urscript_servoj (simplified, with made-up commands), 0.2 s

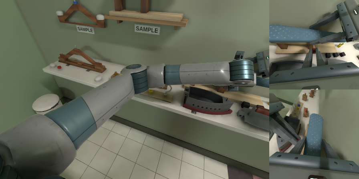R joints 94 32 -94 48 -44 70 94, 831 -202 956, 18 71 -68, 98 -4 21, 71. L joints 80 -3 -77 81 35 -78 87, 758 -203 929, 71 -25 -66, -4 -95 31, 15. Torso joints 589. Base. Camera 133 32 1323, 70 30 -65, 39 -92 0
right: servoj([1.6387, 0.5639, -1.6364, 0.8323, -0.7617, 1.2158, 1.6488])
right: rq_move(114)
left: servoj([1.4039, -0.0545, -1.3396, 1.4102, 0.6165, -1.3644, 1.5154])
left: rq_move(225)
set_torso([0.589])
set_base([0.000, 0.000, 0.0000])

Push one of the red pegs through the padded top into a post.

right: servoj([1.6353, 0.5576, -1.6431, 0.8223, -0.7614, 1.2377, 1.6524])
right: rq_move(134)
left: servoj([1.4041, -0.0573, -1.3398, 1.3883, 0.6117, -1.3532, 1.5080])
left: rq_move(255)
set_base([0.000, 0.000, 0.0003])
